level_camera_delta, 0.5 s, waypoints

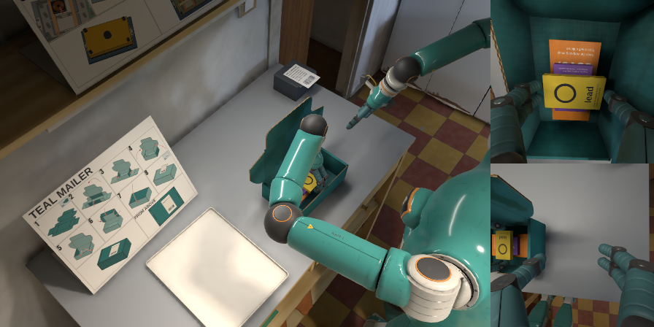R 346 1025 952, -38 92 9, 62 18 76, 79, tips 0 -49 145, 12 47 147, -12 47 147. L 174 1111 785, 0 100 1, -73 -1 68, 92, tips 0 57 145, 12 -53 147, -12 -53 147. Base. Camera 2008, -1 80 60, 100 1 0

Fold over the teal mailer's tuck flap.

R487482493485512512501t500500500i500500500m500500500 L500479500500500500506t500502500i500496500m500496500 B500500500
